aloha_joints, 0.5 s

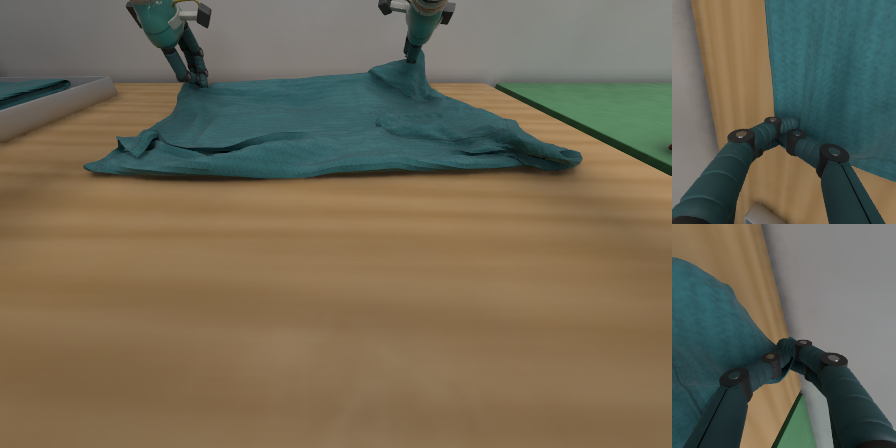R joints 93 30 -59 45 27 -49 65, 843 -170 93, 82 -12 -56, 54 -19 82, 0, tips 0 -1 145, 12 2 146, -12 11 145. L joints 93 51 -68 55 -108 59 -152, 757 289 51, 48 1 -88, -88 0 -48, 0, tips 0 -1 143, 12 8 142, -12 -11 145. Torso joints 422. Base. Head 0 42. Camera 185 0 161, 74 0 -67, 0 -100 0
[1.622, 0.887, -1.190, 0.953, -1.883, 1.025, -2.652, 0.00, 0.000, -0.001, 0.143, 0.012, 0.008, 0.142, -0.012, -0.011, 0.145, 1.618, 0.532, -1.027, 0.788, 0.470, -0.852, 1.143, 0.00, 0.000, -0.001, 0.145, 0.012, 0.002, 0.146, -0.012, 0.011, 0.145, 0.422, 0.000, 0.000, 0.000, 0.002, 0.733]

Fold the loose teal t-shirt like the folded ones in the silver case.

[1.622, 0.920, -1.191, 1.017, -1.890, 1.041, -2.617, 0.00, 0.000, -0.025, 0.125, 0.012, 0.021, 0.134, -0.012, 0.009, 0.135, 1.616, 0.649, -0.991, 1.045, 0.532, -1.033, 1.138, 0.00, 0.000, 0.027, 0.125, 0.012, -0.021, 0.133, -0.012, -0.010, 0.135, 0.422, 0.000, 0.000, 0.000, 0.001, 0.732]
